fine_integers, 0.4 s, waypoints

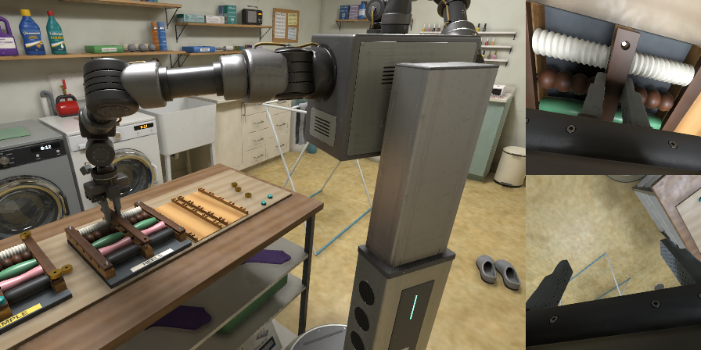R 339 -187 453, 0 0 -100, 0 100 0, 110. L 335 702 78, 2 1 -100, 46 -89 0, 20. Base. Camera -610 589 582, 85 -34 -40, -36 -93 1
33879,-18748,45283,-4,31396,40,11000,33527,70236,7839,-30495,-7380,-354,2002,0,0,0

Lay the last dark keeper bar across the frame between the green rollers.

33932,-18736,45281,-7,31395,38,11000,33404,70252,7407,-30499,-7381,-336,2,2,0,-4
